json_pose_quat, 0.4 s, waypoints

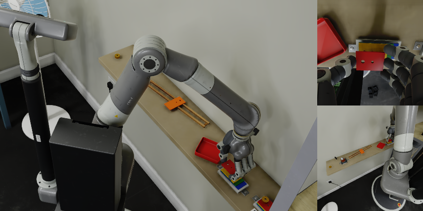R 155 -478 953, -1 -1 -100, -70 -71 2, 55, tips 0 -40 176, 30 35 178, 0 38 178, -30 35 178. Base. Camera -862 -267 2268, 69 6 -72, 17 -98 8
{"arm": {"position": [0.155, -0.478, 0.953], "rotation": [0.007, 0.926, -0.378, -0.003], "gripper": 0.055, "thumb": [0.000, -0.040, 0.176], "index": [0.030, 0.035, 0.178], "middle": [0.000, 0.038, 0.178], "ring": [-0.030, 0.035, 0.178]}, "base": [0.000, 0.000, 0.000]}

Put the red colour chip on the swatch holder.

{"arm": {"position": [0.159, -0.483, 0.937], "rotation": [0.012, 0.926, -0.378, -0.003], "gripper": 0.040, "thumb": [0.000, -0.035, 0.175], "index": [0.030, 0.033, 0.177], "middle": [0.000, 0.032, 0.177], "ring": [-0.030, 0.033, 0.177]}}
